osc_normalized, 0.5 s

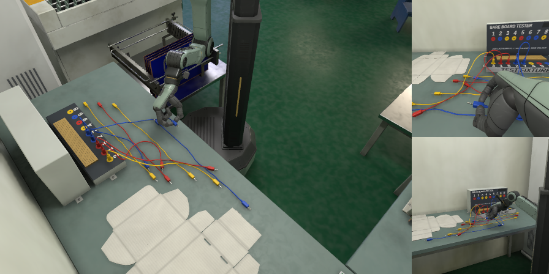R 176 447 844, -39 44 -81, 85 51 -12, 0, tips 22 42 129, 25 68 132, 8 54 76, -13 52 68. Base. Camera 28 1259 1761, 1 -63 -78, -100 -2 0

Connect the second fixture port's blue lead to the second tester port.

[0.589, 0.231, 0.442, -0.024, 0.377, -0.680, 1.00, 0.000, 0.000, 0.000, 0.000, 0.000, 0.000, 0.000, 0.000, 0.000, 0.000, 0.000, 0.000, 0.000, 0.000, 0.000]
